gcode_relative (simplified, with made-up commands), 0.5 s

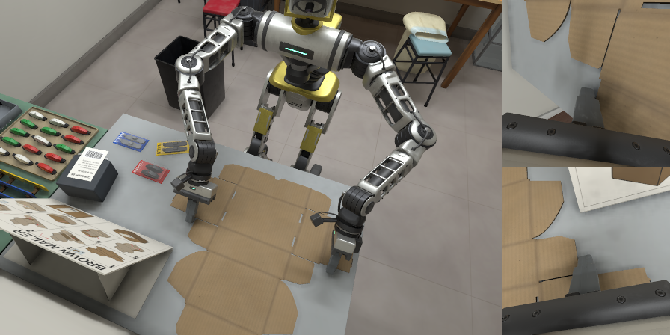R 695 -75 816, 60 5 -79, 9 -100 0, 0. L 652 344 815, 61 5 -79, -79 -7 -61, 0. Base. Camera 957 233 1630, -51 -23 -83, -44 90 2

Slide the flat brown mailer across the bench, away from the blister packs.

T1 G91 G1 X-21.9 Y19.3 Z4.1 A-0.2 B0.2 C3.2 S0.0
T2 G91 G1 X-41.8 Y10.7 Z4.2 A-0.1 B0.2 C2.5 S0.1
